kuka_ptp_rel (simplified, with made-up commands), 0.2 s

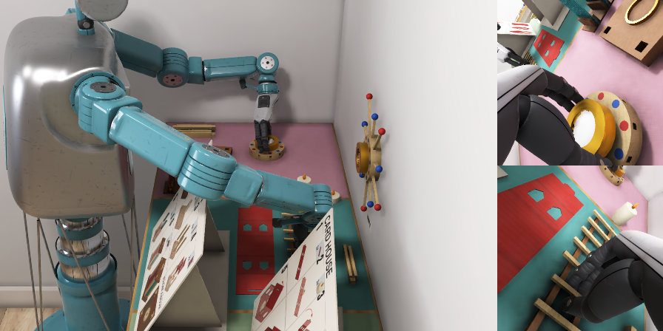R joints 90 62 -113 74 136 -51 -86, 489 -380 18, -2 -3 -100, 29 96 -4, 12, tips 15 33 125, 21 60 125, 4 60 125. L joints 63 8 -31 47 70 -94 -103, 567 101 39, 14 -11 -98, 48 88 -3, 75, tips 15 -2 124, 21 -92 125, 4 -92 126. Torso joints 287. Base. Camera -50 -1600 1067, 27 81 -52, 95 -31 1

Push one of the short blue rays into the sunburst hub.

R: SET_middle({middle_x 0.0, middle_y 0.4, middle_z 1.2})
L: PTP_REL {A1 1.93, A2 -0.94, A3 -1.12, A4 -3.79, A5 0.49, A6 -1.90, A7 -8.20}
L: GRIP(74.9)
